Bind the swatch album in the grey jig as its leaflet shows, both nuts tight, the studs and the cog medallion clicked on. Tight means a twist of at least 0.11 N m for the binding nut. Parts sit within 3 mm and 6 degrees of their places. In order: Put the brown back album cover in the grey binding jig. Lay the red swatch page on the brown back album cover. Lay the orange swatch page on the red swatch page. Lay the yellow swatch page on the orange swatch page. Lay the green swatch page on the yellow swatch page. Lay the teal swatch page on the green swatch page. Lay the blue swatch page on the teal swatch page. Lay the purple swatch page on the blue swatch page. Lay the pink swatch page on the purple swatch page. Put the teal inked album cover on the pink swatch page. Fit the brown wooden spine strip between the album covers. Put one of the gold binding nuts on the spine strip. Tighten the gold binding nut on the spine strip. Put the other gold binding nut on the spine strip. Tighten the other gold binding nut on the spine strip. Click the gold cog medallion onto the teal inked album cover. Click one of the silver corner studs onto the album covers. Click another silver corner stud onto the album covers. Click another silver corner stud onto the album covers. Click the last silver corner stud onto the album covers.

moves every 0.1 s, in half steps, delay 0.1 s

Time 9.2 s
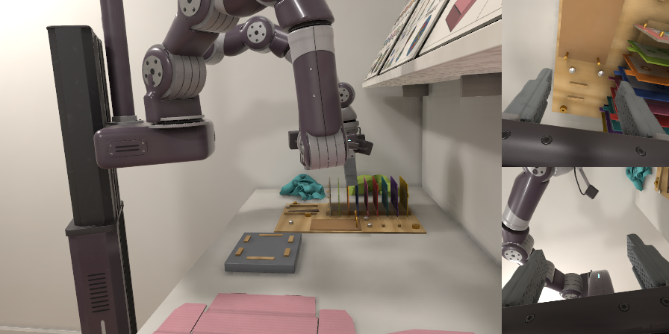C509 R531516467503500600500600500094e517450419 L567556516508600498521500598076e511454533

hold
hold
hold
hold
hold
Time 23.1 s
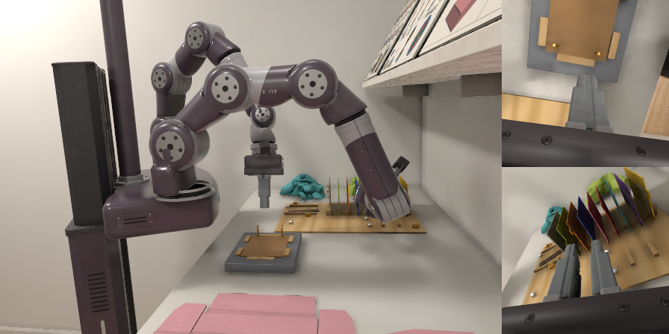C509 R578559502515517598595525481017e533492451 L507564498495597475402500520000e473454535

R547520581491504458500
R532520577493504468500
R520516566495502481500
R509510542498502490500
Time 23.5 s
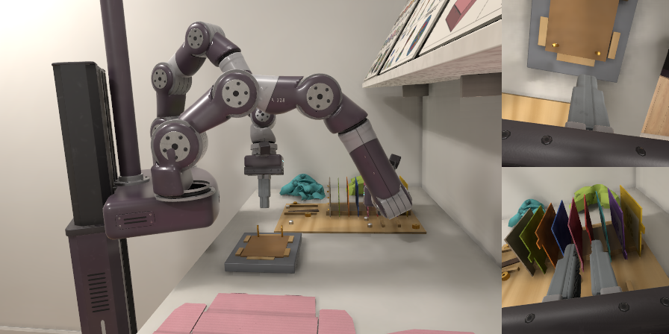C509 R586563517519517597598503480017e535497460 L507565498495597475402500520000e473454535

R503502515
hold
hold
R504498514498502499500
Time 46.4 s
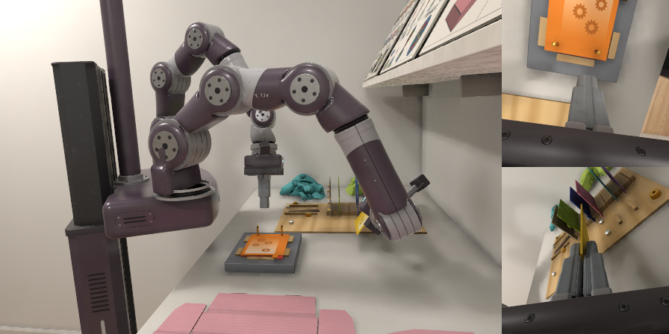C509 R567562475513519597573564478006e529493434 L507565498495597475402500520000e473454535

R368506455513500578500
R367506453513500578500
R369506458511500574500
R371508470510500563500
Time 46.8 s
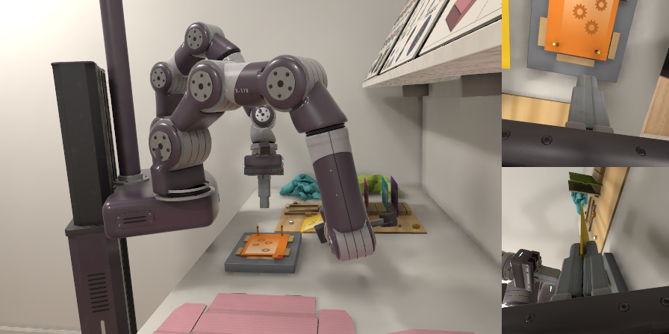C509 R540564465506515599527595484006e520491422 L507565498495597475402500520000e473454535

R377510485507498548500
R398510503504498527500
R419510516
R446508515
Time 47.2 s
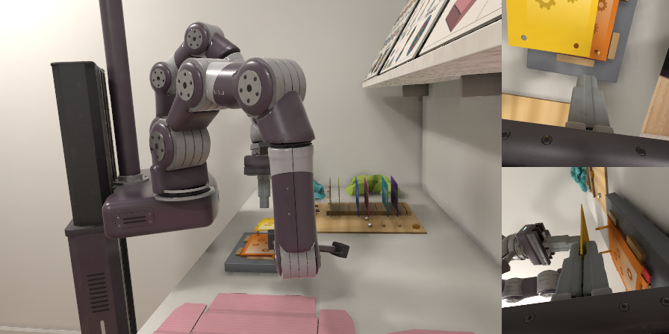C509 R517567462503512599498599488006e510492412 L507564498495597475402500520000e473454535

R465506510
R479506506
R490508502
R496504502
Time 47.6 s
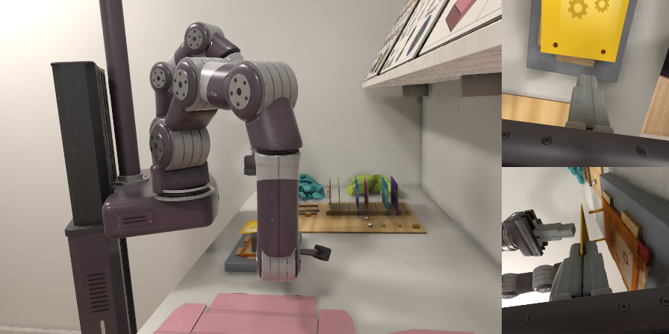C509 R510569464502512599498599488006e506494409 L507564498495597475402500520000e473454535

hold
hold
R499500502500502500500
R499500502500506500500
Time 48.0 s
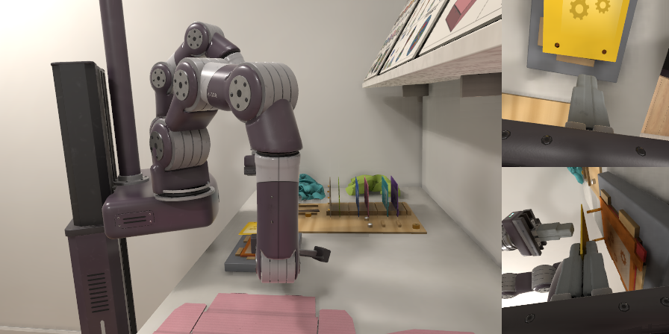C509 R510569464503512599498599488006e506494409 L507564498495597475402500520000e473454535

R500500500500506500500
R502498501500504500500
hold
hold
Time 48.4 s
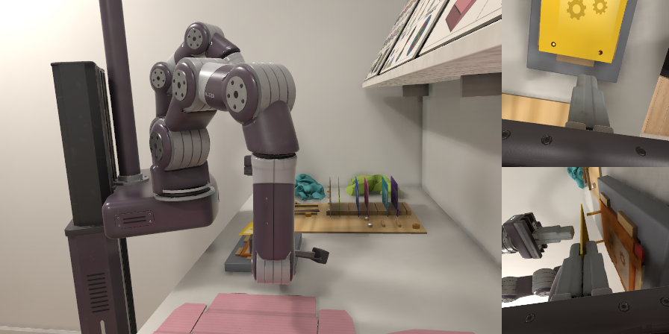C509 R510569464506512599498599488006e505494409 L507564498495597475402500520000e473454535

hold
R499504502
R499510502
R499512502
R499510502
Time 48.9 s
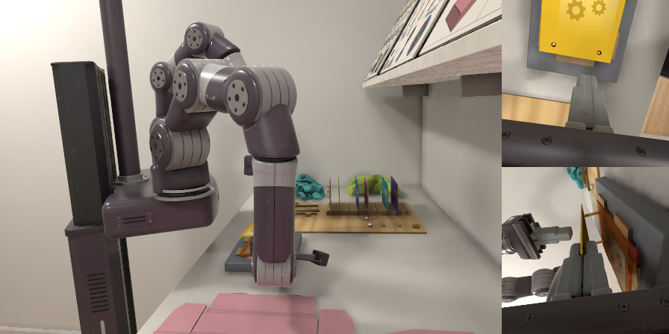C509 R511571464506512599498599488006e505496408 L507564498495597475402500520000e473454535

R499506502
hold
hold
hold
R497508503492502501500
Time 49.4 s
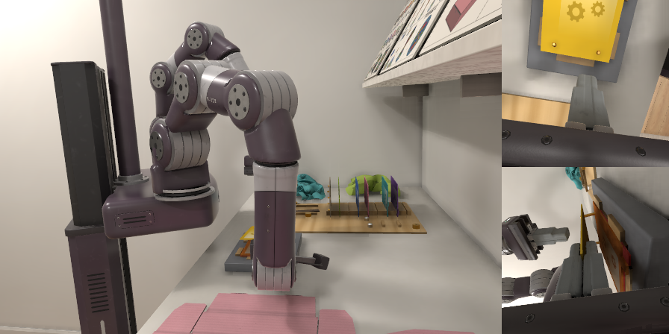C509 R511572464506512599497599488006e506497408 L507564498495597475402500520000e473454535

R497516503486502501500
R496512502489500501500
R497504503494500500515
R499500502497500500506
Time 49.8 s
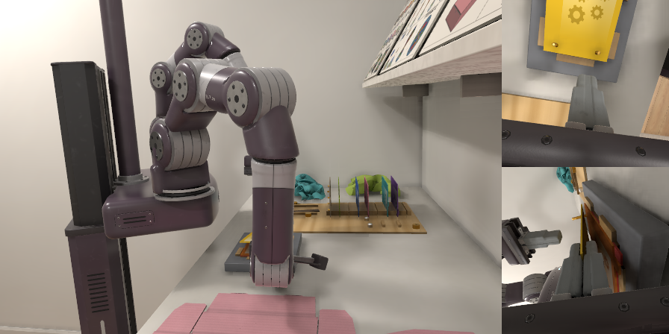C509 R510574464506519598497598481006e505495408 L507564498495597475402500520000e473454535

hold
hold
hold
hold
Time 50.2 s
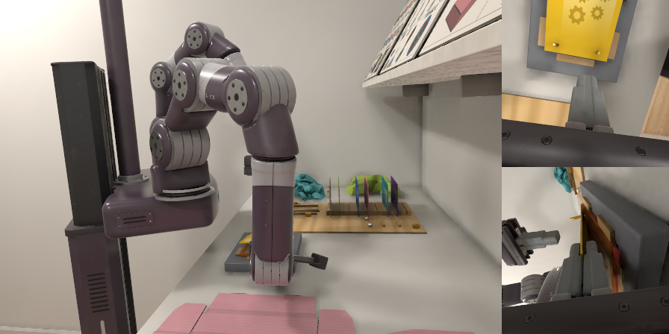C509 R510575464506520598496598480012e505495409 L507564498495597475402500520000e473454535

hold
hold
R494494476
R492488454
R499480445
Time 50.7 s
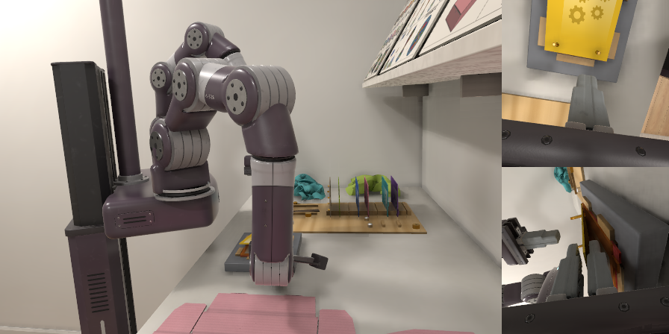C509 R510574462506520598497598480012e504495408 L507565498495597475402500520000e473454535

R516474450
R546468479499498489500
R572466516496496473500
R576474559493494455500
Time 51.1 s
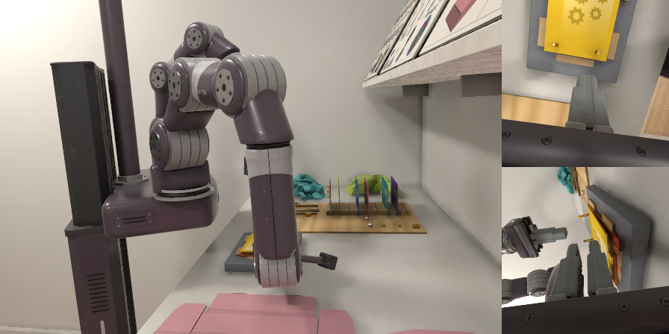C509 R516568453507521598502598479012e505489409 L507564498495597475402500520000e473454535

R569482589492494441500
R564488604493494434500
R563488605493496431500
R562488604493496431500
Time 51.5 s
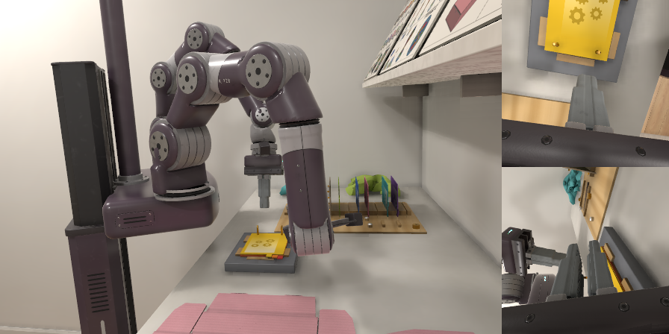C509 R530565469509522597538589476012e514485421 L507565498495597475402500520000e473454535

R562490604491494433505
R563490605491494433500
R564488604491496433500
R562490604491496433500
